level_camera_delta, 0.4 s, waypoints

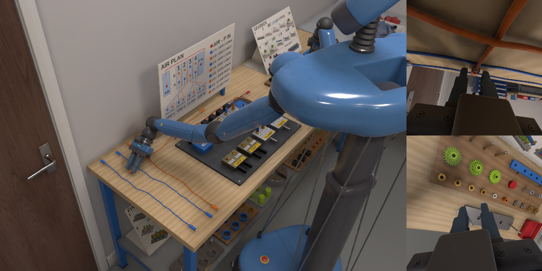R 600 1039 1842, -3 94 35, 12 -34 93, 24. L -300 1258 1196, -44 64 -63, 82 0 -57, 24. Base. Camera 1279, 1 66 75, 100 -2 0

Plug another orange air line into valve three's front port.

R500501500 L498506498500500500500 B500500500
